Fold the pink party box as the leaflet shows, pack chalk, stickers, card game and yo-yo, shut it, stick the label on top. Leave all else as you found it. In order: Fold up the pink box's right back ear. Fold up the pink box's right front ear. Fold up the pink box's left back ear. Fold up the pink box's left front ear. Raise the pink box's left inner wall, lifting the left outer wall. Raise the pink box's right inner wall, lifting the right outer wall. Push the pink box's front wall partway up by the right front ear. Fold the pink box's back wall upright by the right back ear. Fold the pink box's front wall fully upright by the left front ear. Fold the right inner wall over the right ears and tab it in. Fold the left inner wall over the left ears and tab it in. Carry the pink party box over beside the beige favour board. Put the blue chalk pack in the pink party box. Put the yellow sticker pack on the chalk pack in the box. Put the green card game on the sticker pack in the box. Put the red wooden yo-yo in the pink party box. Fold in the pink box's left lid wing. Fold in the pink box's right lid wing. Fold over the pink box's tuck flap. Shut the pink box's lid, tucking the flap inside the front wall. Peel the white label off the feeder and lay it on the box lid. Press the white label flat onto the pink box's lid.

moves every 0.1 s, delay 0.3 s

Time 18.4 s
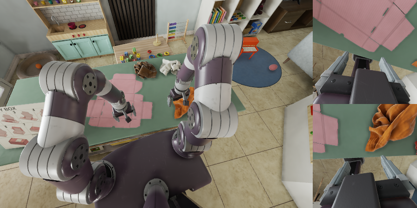C561 R537664341500600499595500532094e535544309 L457677326500600500595500532094e453556298 E482561

hold
hold
hold
hold
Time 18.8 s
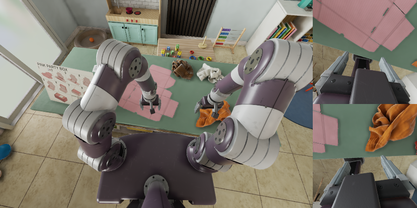C562 R571663322500600499600500497094e559544292 L492676335500600500600500497094e478555310 E502562

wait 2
R483508523500504500500 L478501537504504498500
R466517548500509500493 L456504575508509496493
R458520558500510500500 L447506589509510496500
R459519556501509500487 L448505586510510497486
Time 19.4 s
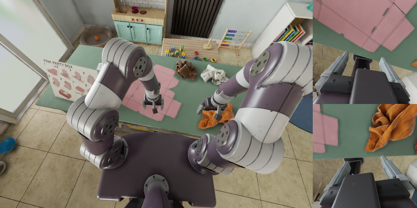C562 R573663320500600499600500495094e560544291 L494676335500600500600500495094e479555310 E503562

R463517549501509501500 L452503578511509497500
R467515544502509501486 L457502571511508498487
R470514541502509501500 L461501565511508498500
R472513539501508501487 L464501561510508499487
